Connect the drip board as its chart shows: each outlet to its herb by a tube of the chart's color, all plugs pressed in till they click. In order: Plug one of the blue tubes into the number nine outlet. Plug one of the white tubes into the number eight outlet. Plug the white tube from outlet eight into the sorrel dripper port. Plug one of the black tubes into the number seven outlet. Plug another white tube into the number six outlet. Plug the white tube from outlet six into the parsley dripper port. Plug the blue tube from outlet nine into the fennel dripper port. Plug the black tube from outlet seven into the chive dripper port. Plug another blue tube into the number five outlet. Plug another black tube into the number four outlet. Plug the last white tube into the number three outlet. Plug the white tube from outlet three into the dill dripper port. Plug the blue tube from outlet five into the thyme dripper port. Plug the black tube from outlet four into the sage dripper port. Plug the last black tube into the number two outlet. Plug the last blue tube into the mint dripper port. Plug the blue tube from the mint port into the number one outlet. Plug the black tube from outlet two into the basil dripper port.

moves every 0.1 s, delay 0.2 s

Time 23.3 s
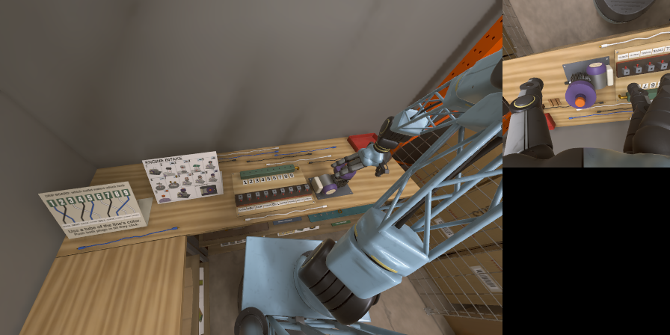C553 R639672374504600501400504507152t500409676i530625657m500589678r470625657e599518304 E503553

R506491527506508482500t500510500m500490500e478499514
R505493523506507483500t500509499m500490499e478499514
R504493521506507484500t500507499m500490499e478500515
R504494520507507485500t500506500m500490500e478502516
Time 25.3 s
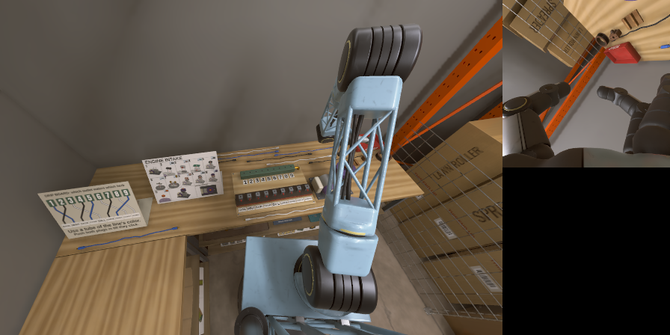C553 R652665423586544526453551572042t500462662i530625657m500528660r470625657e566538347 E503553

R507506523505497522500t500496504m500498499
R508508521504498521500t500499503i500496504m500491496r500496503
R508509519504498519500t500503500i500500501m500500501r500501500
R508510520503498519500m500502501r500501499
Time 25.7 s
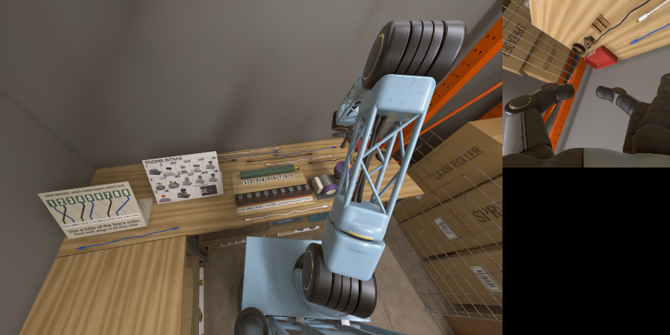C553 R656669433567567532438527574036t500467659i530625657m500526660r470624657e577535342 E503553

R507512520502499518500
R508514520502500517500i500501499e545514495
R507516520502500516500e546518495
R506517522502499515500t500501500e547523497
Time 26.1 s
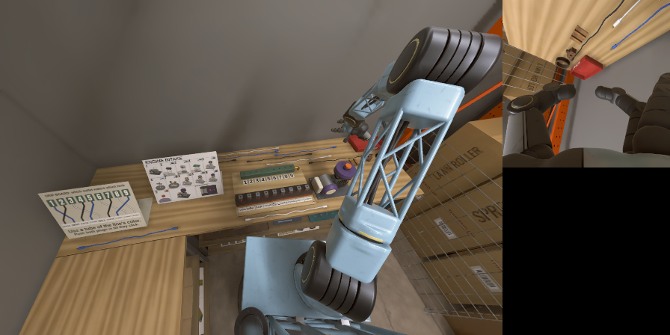C553 R658674442548581535434507574032t500470658i530624658m500525660r470624657e592537340 E503553

R509527530502499512500i500502498e534533512
R511538541502500508500e518545530
R510545547501500504500e504552541
R510545547e495554543
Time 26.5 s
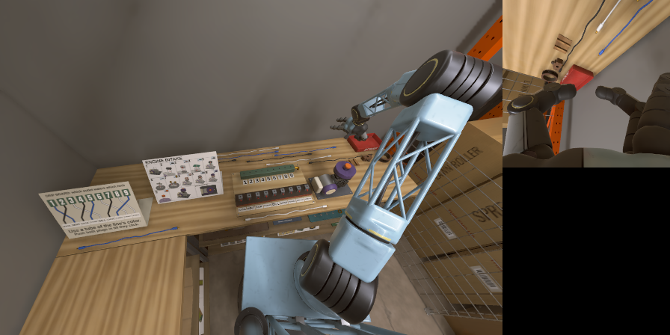C553 R661684454532587536434493575031t500471658i530623659m500526660r470624657e608548342 E503553

R510541543501499500500e496555538
R509539540e501555530
R509538537
R508538534
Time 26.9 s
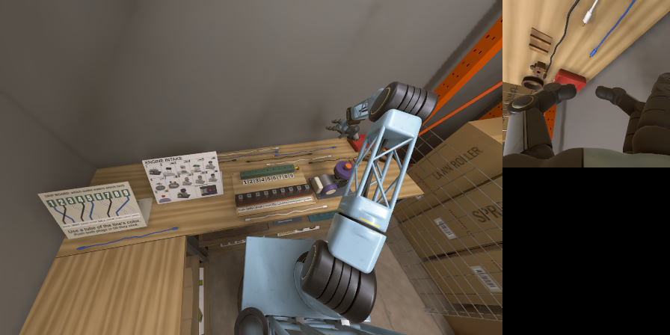C553 R666703473529589536434492575031t500471658i530623659m500526660r470624657e610572359 E503553

R507538531e497557521
R505540525e495555518
R503543517
R502538509
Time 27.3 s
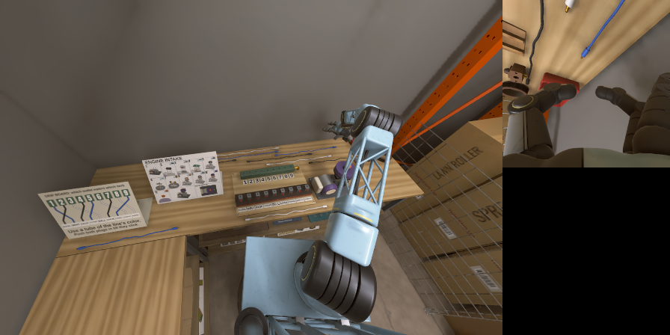C553 R669720487529589536434492575031t500471658i530623659m500526660r470624657e611597368 E503553

R501529504
R499517501
hold
R500501500
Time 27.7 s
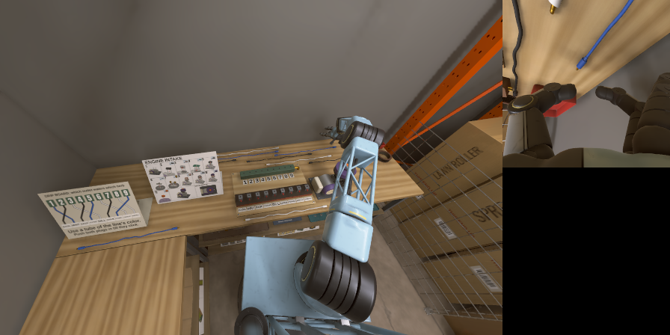C553 R670734491530588536434492575031t500471658i530623659m500526660r470624657e611615372 E503553

hold
hold
hold
R501513499499500504500
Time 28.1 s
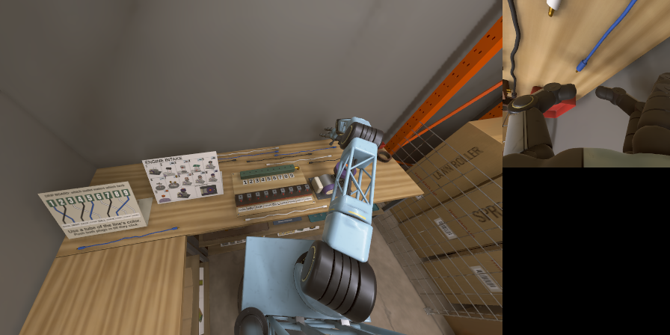C553 R670735491530588537434491574031t500471658i530623659m500526660r470624657e610616372 E503553

R502526499498501508500
R503533499498501509500
R502529500499501508500
R500522499499500505500
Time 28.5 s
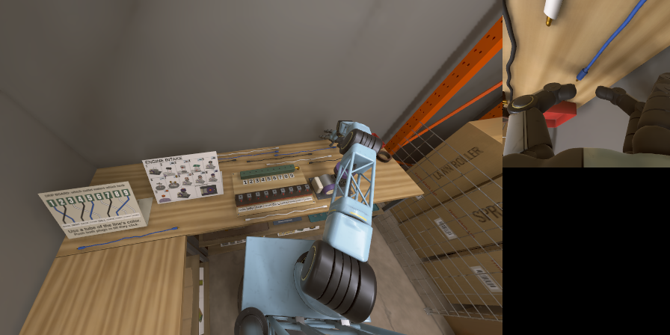C553 R670743491524591535435488575031t500471658i530623659m500526660r470624657e613624371 E503553

R500516499
R500508500
hold
hold
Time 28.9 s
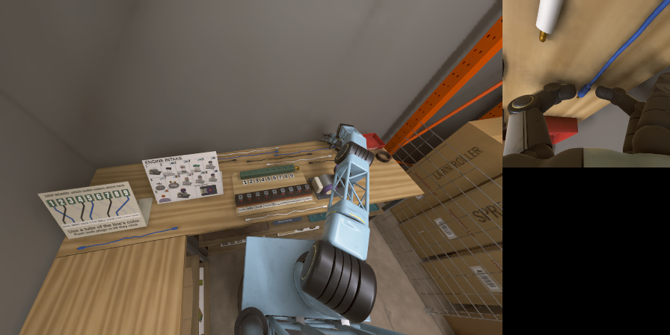C553 R670751490518593533436485576031t500472657i530623659m500526660r470624657e614641370 E503553

Rt500501500i500502498m500498500
Rt500504500m500495500
hold
Rm500495500
Rt500503501m500495500
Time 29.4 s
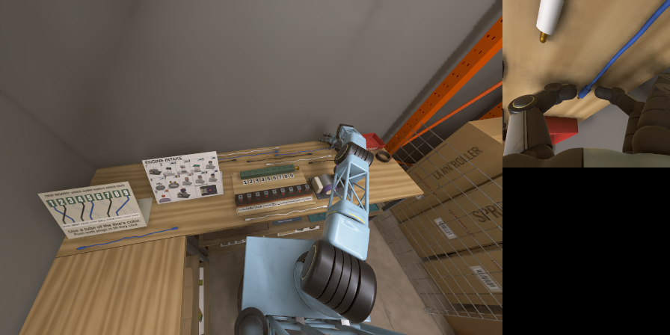C553 R670751490518592533436486576026t500474657i530622659m500523660r470624657e614642370 E503553

Rm500495500
Rt500503500m500495500
Rt500504500m500495500
Rt500504500m500495500
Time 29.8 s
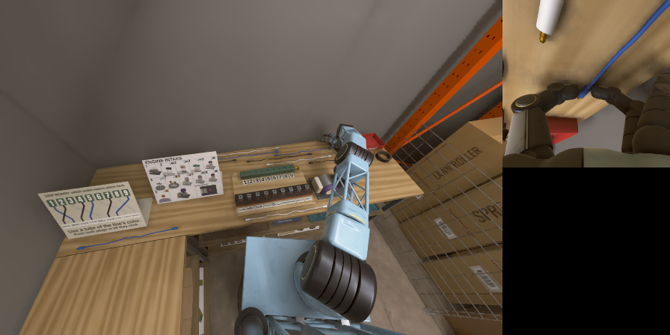C553 R670751490518592533436485576017t500477658i530622660m500517660r470624657e614642370 E503553

Rt500504500m500501500
Rt500502499m500496498r500500501
Rt500507495i500499500m500487492r500495504
Rt500512492i500496504m500478486r500493506
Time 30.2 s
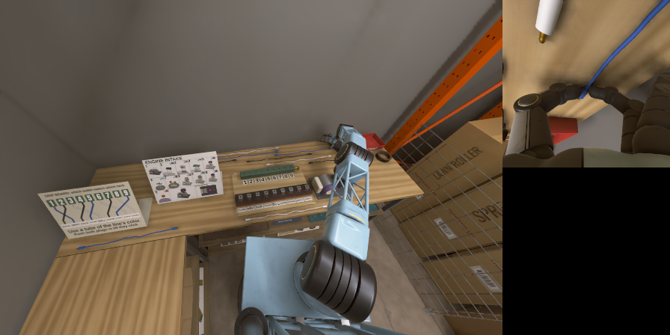C553 R670751490518592533436485576011t500480658i530622660m500515660r470625657e614642370 E503553

Rt500513492i500493506m500478486r500490508
Rt500515492i500493505m500477486r500493505
Rt500516491i500493505m500476486r500496503
Ri500493505r500499501
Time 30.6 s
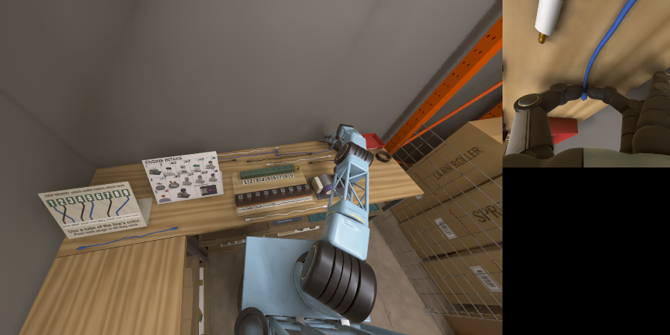C553 R670751490518592533436485576007t500481657i530616665m500511659r470612667e614642370 E503553

Ri500493505m500476485r500501499
hold
Ri500499501m500476484
Rr500496502
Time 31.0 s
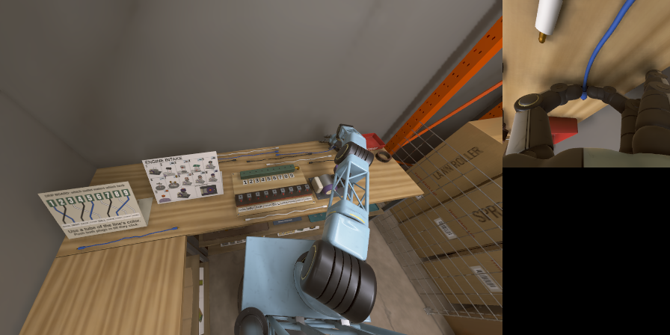C553 R670751490518592533436485576006t500481658i530608671m500511660r470608670e614641370 E503553

Rr500494503
hold
Rt500516489r500494503
Rr500494503
R500500499
R500497499r500495502
R501492499
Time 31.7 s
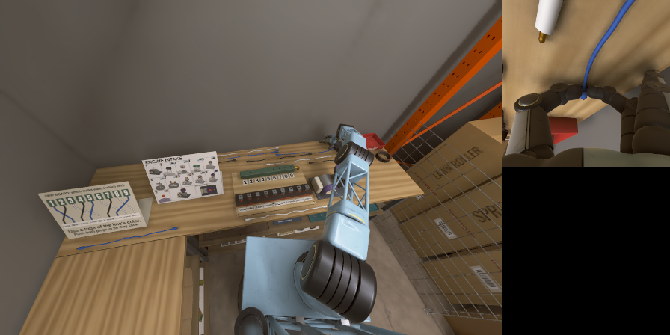C553 R670751490518592534436485576006t500481658i530607671m500511660r470600674e614641370 E503553

R500486500
R500481500
R500478500
R500485499
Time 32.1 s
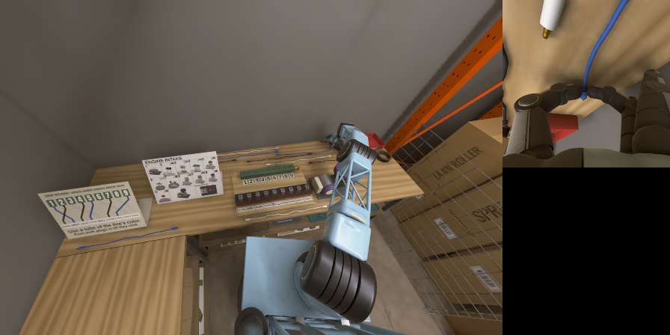C553 R670748490518592534436485576006t500481658i530606671m500511660r470595676e615637370 E503553

hold
hold
hold
hold
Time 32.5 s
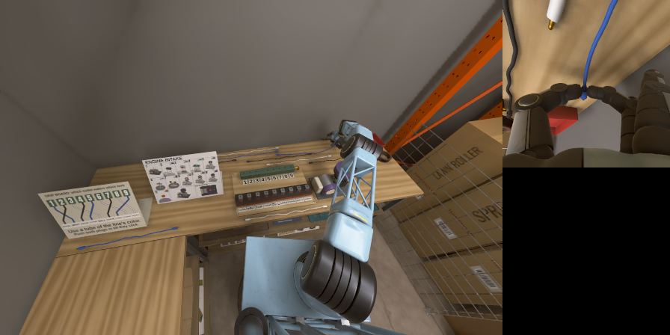C553 R671742490518592534436485576006t500481658i530606671m500511660r470595676e616630370 E503553

hold
R499488500
R499476500
R500463500
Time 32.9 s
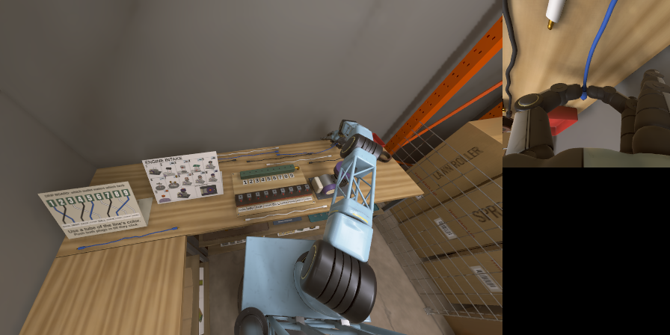C553 R671742490518592533436485576006t500481658i530606671m500511660r470595676e616630370 E503553

R499458499500501500500
R499449499501502499500
R497442498502502499500
R497438498504504498500e496442489
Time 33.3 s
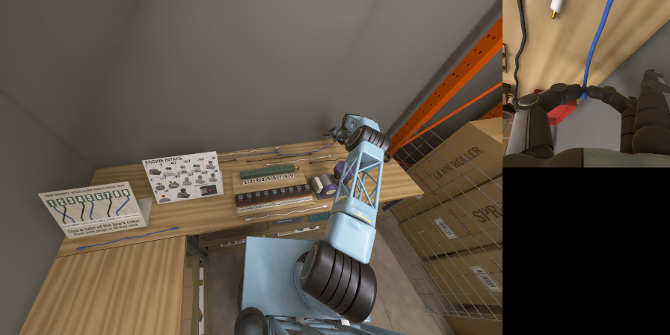C553 R670728490519592534437485576006t500481658i530606671m500511660r470595676e616616369 E503553

R497438498506506496500
R496438498508507496500
R494438499509507495500
R495438498510507495500
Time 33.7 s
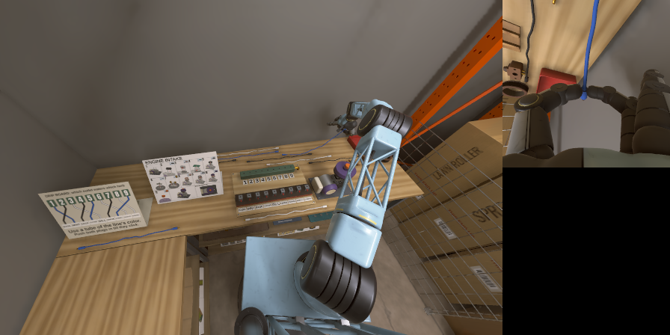C553 R669703490525589539441482578006t500481658i530606671m500511660r470595676e614591365 E503553

R494438498510508495500
R494438497511509494500
R493439498512509494500
R494443498512508494500
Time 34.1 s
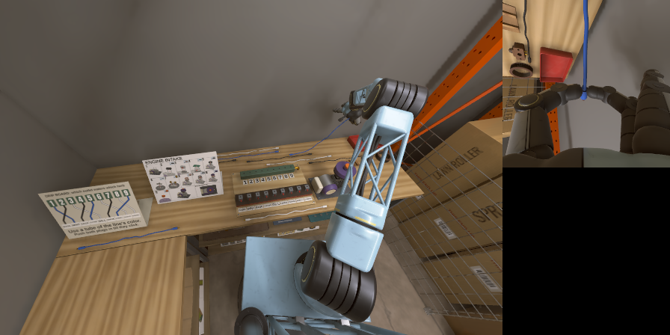C553 R667675489536580549448474581006t500481658i530606671m500511660r470595676e602567360 E503553

R495448499512508495500
R495451499513507495500
R494452499513507495500
R494452499513507495500
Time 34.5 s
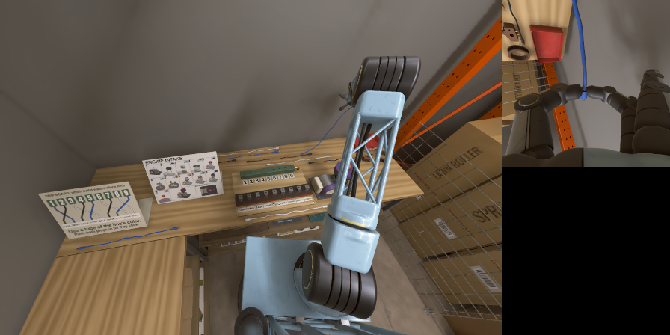C553 R665650489548566557455462581006t500481658i530606671m500511660r470595676e582552357 E503553

R495451499513507494500
R495450499513506494500
R494449499514506495500
R495449499516506495500
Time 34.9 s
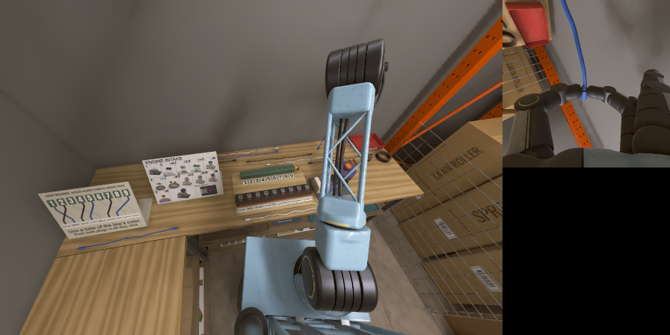C553 R663629488557551564460449576006t500481658i530606671m500511660r470595676e561547357 E503553

R494448500517506494500
R493444501518506493500t500517489m500477485
R493441500520505493500
R494440499521503494500
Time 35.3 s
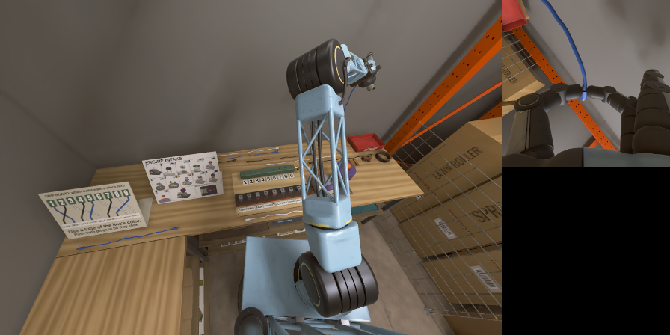C553 R661606487565532569462435566006t500481658i530606671m500511660r470595676e541550358 E503553

R495440498522501494500
R498441496522500493500
R501447493521499493500
R506454488521498494500
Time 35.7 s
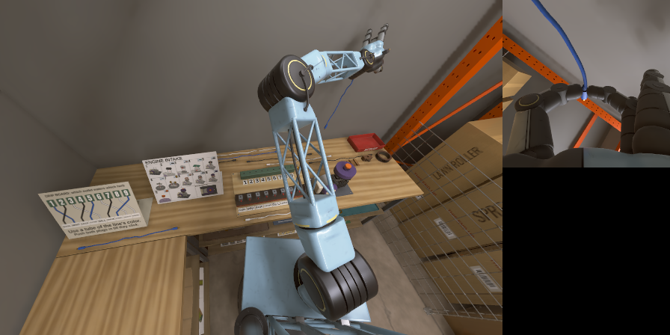C553 R659579486570506571460420545006t500482658i530606671m500511660r470595676e524560361 E503553

R513464483522497494500
R517477480521497493500
R519491479519496494500
R521500476517495496500
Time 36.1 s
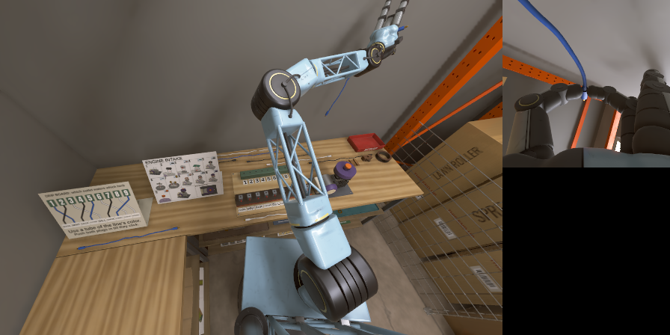C553 R662557481567478571453413517006t500482658i530606671m500511660r470595676e520570366 E503553

R527506470511494500500e518505507
R530515468502492505500
R532523466496490509500
R532535465494489512500
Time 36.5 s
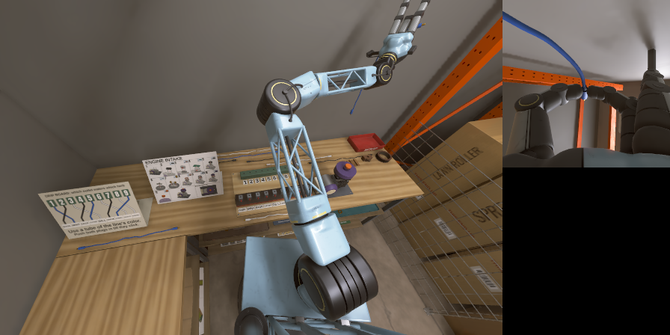C553 R670554470561460568450414493006t500482658i530606672m500511660r470595676e525577370 E503553

R533547466493489513500e538465486
R530557471492489513500e540477492
R526561474492490513500e541485495
R524562476492491513500e540493498
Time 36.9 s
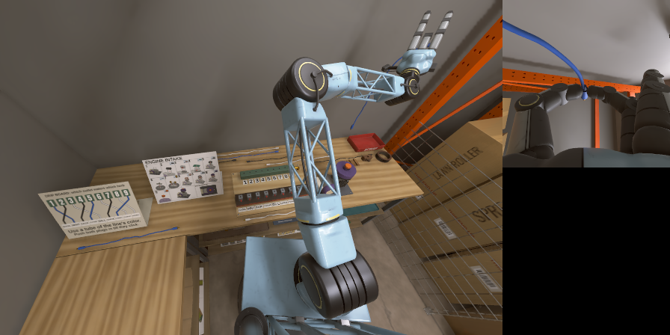C553 R684568455555473579465407492006t500482658i530606672m500511660r470595676e538560365 E503553

R521561479492491513500e539499501
R518556484493492512500e536502502
R514550487493493511500e532504502
R510544491493494509500
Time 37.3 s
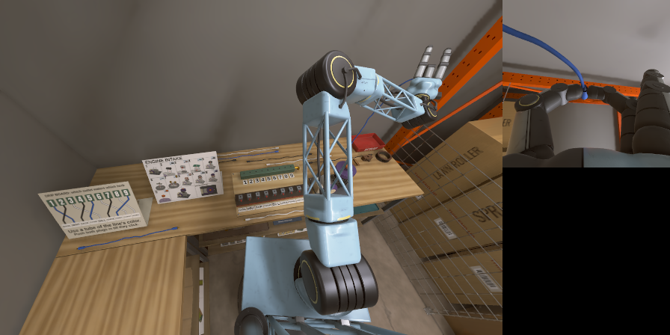C553 R693594444547491588484401498006t500482658i530606672m500511660r470595676e554558364 E503553

R506536495495496508500
R503527498496497507500
R501519499496497505500
R501513499497498503500
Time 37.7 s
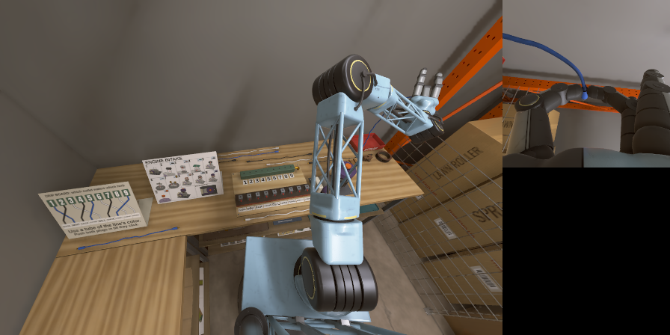C553 R698613440541504591498400505006t500482658i530606672m500511660r470595676e566560366 E503553

R500512500498499502500e503506503
R499511501e501507504
R499509501499499501500e502506503
R500505499e502502501
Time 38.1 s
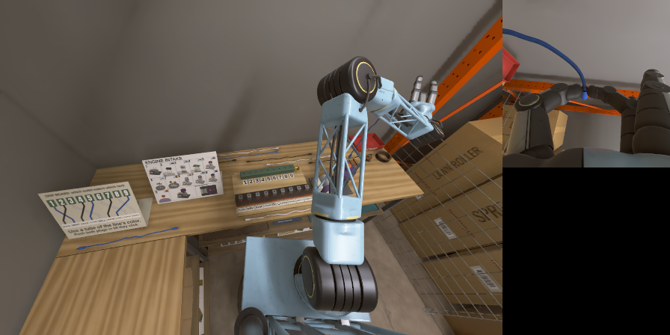C553 R698620440538509592503400509006t500482658i530606672m500511660r470595676e569561366 E503553

R501502499500500501500
R500500500
hold
hold
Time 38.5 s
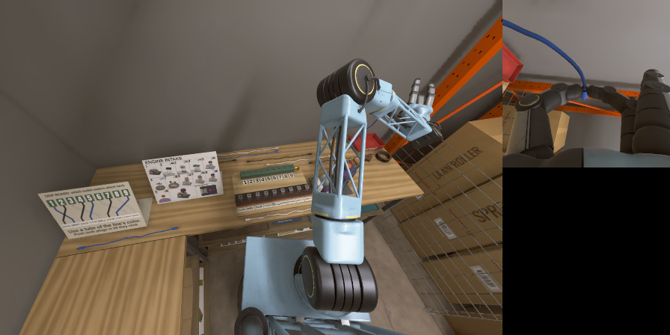C553 R698623440537510592504401509006t500482658i530606672m500511660r470595676e569563367 E503553

hold
hold
hold
hold
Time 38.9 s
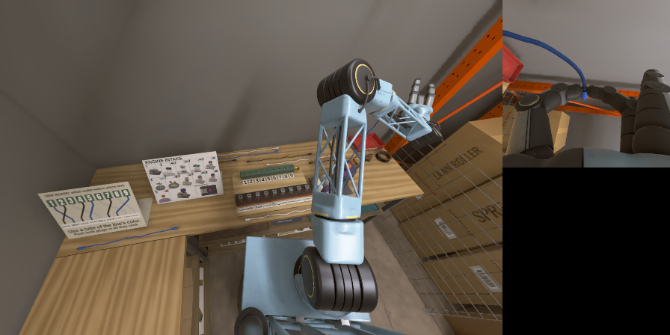C553 R698623440537510592504401509006t500482658i530606672m500511660r470595676e569563367 E503553

hold
hold
hold
hold
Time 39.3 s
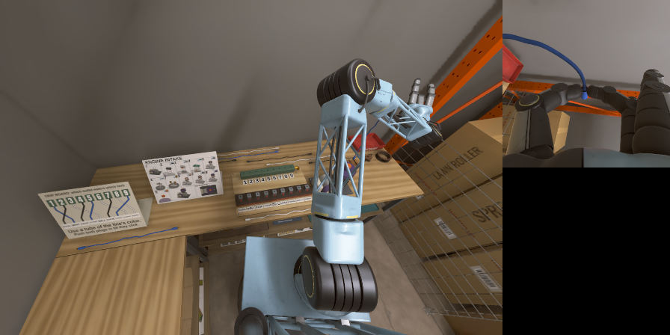C553 R698623440537510592504401509006t500482658i530606672m500511660r470595676e569563367 E503553

Re505492494
Re511482487
R501499499e515477483
Re516477482
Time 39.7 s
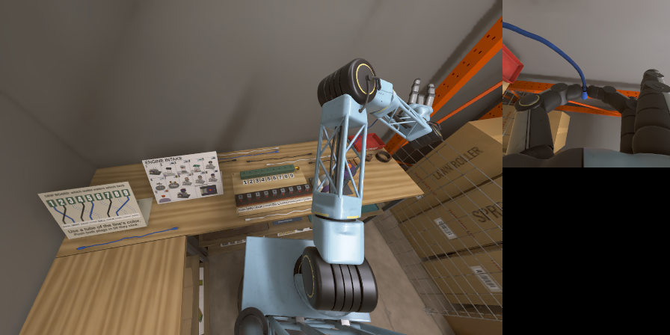C553 R698623440537510592504401509006t500482658i530606672m500511660r470595676e570561366 E503553

R500500500e516479481
Re516480480
Re517481480
R500499499e517482481
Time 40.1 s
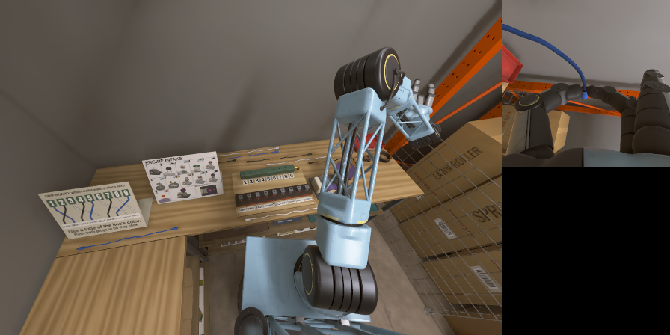C553 R698623440537510592504400509006t500482658i530606672m500511660r470595676e577552358 E503553

Re517484481
Re517485481
R500500499e517486481
Re517487481
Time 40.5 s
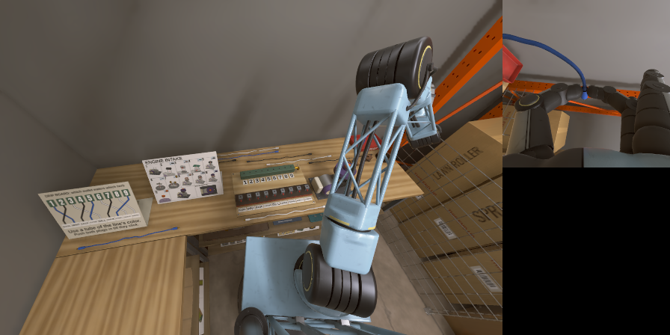C553 R698623440537510592504400509006t500482658i530606672m500511660r470595676e584545350 E503553

Re517489481
Re516490482
R500500500e516491482
Re517492482
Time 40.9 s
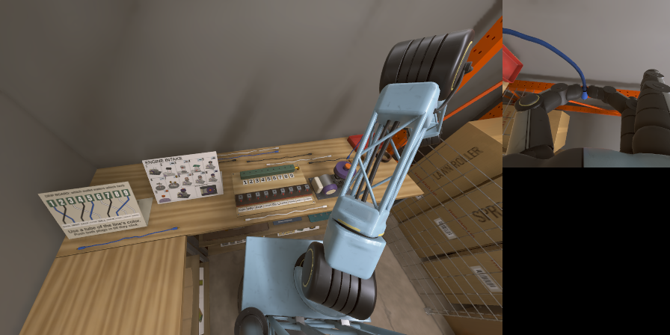C553 R698623440537510592504400509006t500482658i530606672m500511660r470595676e591540342 E503553

Re516493482
Re512494487
hold
hold
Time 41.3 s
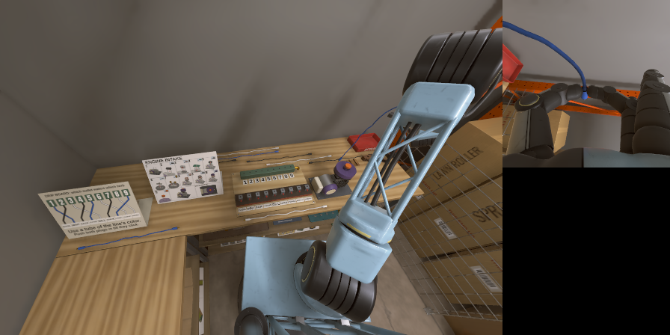C553 R698623440537510592504400509006t500482658i530606672m500511660r470595676e598536335 E503553

hold
hold
hold
hold
